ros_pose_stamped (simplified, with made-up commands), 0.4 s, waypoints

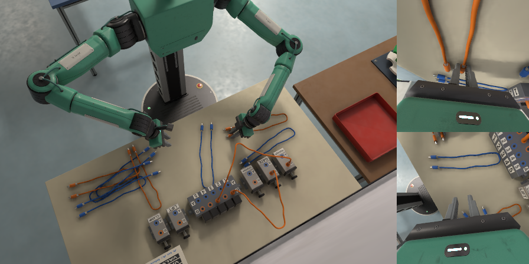R 532 -270 180, 13 39 -91, 94 -33 0, 24. L 578 47 15, -15 -50 -85, 96 -29 0, 14. Base. Camera 1057 -387 1389, -38 19 -91, 46 89 -1
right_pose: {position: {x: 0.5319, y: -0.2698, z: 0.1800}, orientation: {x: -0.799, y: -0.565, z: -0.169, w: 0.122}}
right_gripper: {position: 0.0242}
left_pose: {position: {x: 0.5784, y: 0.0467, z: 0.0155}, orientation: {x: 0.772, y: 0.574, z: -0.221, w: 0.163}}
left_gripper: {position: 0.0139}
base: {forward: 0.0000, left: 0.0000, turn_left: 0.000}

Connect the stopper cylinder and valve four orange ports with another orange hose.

right_pose: {position: {x: 0.5317, y: -0.2689, z: 0.1797}, orientation: {x: -0.799, y: -0.565, z: -0.169, w: 0.123}}
left_pose: {position: {x: 0.5773, y: 0.0744, z: 0.0708}, orientation: {x: 0.782, y: 0.562, z: -0.218, w: 0.156}}
left_gripper: {position: 0.0000}
base: {forward: -0.0001, left: 0.0001, turn_left: 0.000}
